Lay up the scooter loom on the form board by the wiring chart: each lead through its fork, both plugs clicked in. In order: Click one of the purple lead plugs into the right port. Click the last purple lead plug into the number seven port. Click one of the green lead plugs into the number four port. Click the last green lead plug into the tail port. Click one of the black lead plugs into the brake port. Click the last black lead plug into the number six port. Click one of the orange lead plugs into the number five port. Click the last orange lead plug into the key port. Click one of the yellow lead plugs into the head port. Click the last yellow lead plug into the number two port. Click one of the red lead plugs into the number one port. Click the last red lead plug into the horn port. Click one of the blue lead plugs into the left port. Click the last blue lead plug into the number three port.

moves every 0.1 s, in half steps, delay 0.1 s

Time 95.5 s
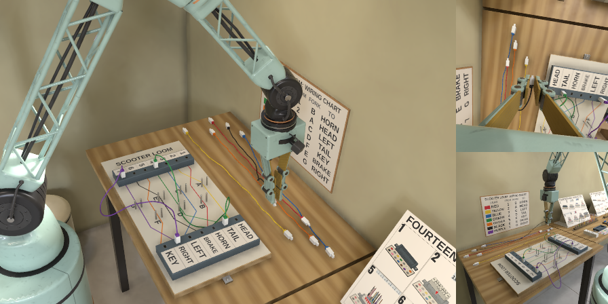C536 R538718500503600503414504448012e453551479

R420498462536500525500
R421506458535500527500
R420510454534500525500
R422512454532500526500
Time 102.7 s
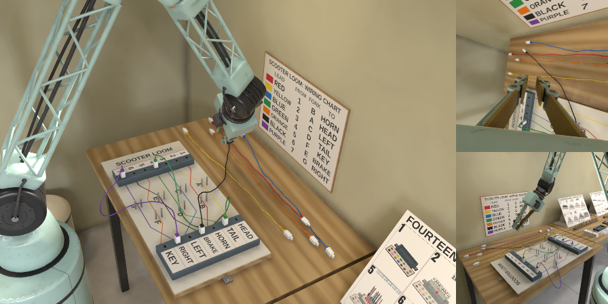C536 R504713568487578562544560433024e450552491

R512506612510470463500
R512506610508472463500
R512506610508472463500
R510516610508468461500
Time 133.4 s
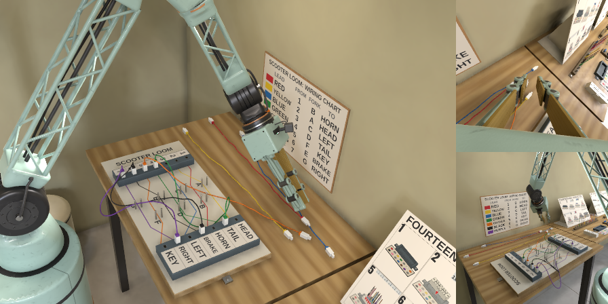C536 R559725500551577461458483411027e458559504

R513562493518520482500
R506546499514512489500
R500528500509506494500
hold
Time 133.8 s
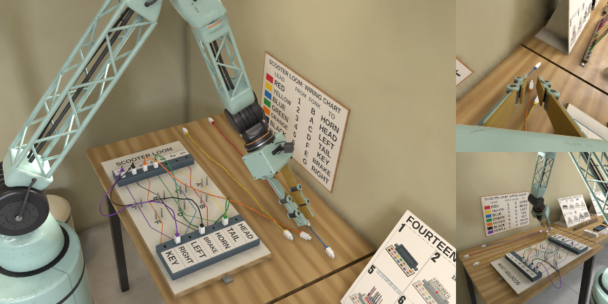C536 R562736498554576463445499417027e468567506

hold
R500500500500500500500
R500502500
hold
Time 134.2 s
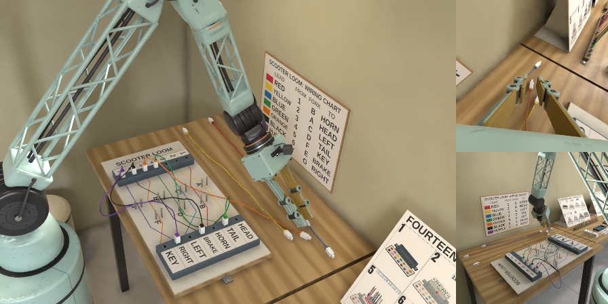C536 R562737498554576463444500417027e469567507

R500502500500500498500
R500510500497502495500
R500520500494502491500
R502530500491504488500
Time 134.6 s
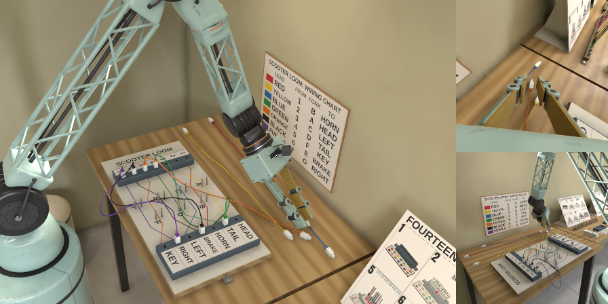C536 R562739498556574462443500418027e470568508

R502532500489504486500
R500532500492502490500
R500528500
R500524498
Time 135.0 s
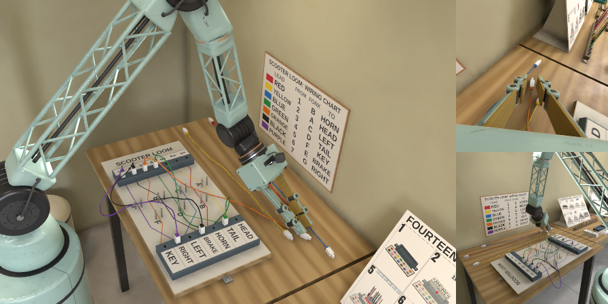C536 R562745498560567457442500419027e476576515

R500522500
hold
R500504500
R500500500
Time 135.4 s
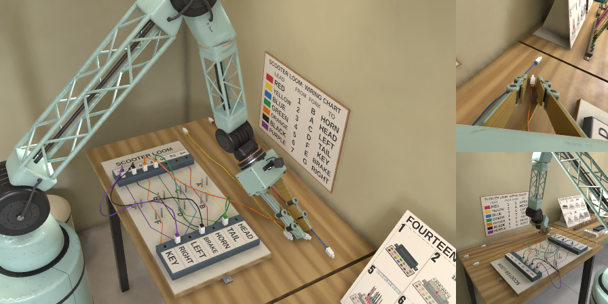C536 R562749498561567457442500419027e479580517

R500500500500500500473
R500500500
hold
hold
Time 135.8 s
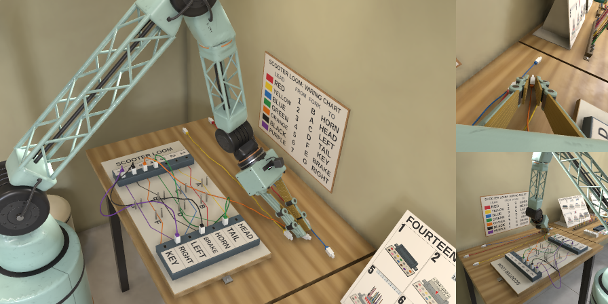C536 R562749498561567457442500419012e479580517

hold
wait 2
R500492500500500502500
R498480500503500503500
R496462499506502507500
